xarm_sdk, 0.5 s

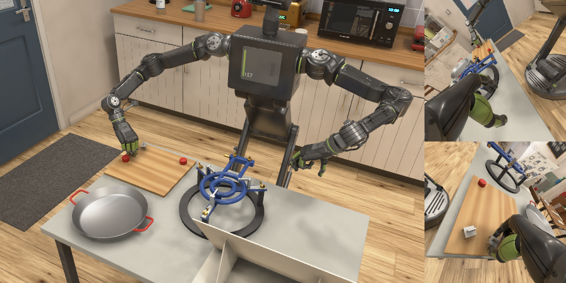R 429 -427 27, 1 1 -100, 39 92 1, 10, tips 15 29 125, 15 64 126, 6 43 74, -10 40 66, -21 39 60. L 395 299 166, -4 -1 -100, -1 100 -1, 66, tips 15 -6 124, 23 -87 125, 6 -87 125, -10 -40 66, -22 -39 60. Base. Camera 1490 394 967, -76 -33 -56, -41 91 3
right.set_servo_cartesian([428.8, -426.6, 27.5, 179.4, 0.2, 156.9])
right.set_gripper_position(85)
right.move_thumb(15.1, 29.0, 124.6)
right.move_index(15.1, 64.0, 126.3)
right.move_middle(5.8, 43.2, 74.5)
right.move_ring(-9.7, 39.8, 65.9)
right.move_little(-21.3, 38.8, 59.9)
left.set_servo_cartesian([395.2, 298.8, 165.6, -179.6, -2.5, -179.5])
left.set_gripper_position(587)
left.move_thumb(15.2, -6.1, 124.4)
left.move_index(23.5, -87.4, 125.4)
left.move_middle(6.4, -87.5, 125.0)
left.move_ring(-10.0, -40.0, 65.9)
left.move_little(-21.6, -39.3, 59.6)
base.move(0.0, 0.0, 0.0)

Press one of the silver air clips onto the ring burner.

right.set_servo_cartesian([428.5, -427.5, 25.7, 179.6, 0.1, 156.9])
right.set_gripper_position(0)
right.move_thumb(16.8, 44.7, 119.4)
right.move_index(17.9, 48.2, 120.7)
right.move_middle(5.9, 43.5, 70.0)
right.move_ring(-9.7, 40.1, 61.3)
right.move_little(-20.1, 38.8, 55.8)
left.set_servo_cartesian([395.4, 298.4, 165.6, -179.5, -2.6, -179.5])
left.set_gripper_position(588)
left.move_thumb(15.4, -6.2, 124.3)
left.move_index(23.8, -87.8, 125.6)
left.move_middle(6.3, -88.0, 125.1)
left.move_ring(-10.1, -39.9, 65.5)
left.move_little(-20.8, -39.5, 59.2)
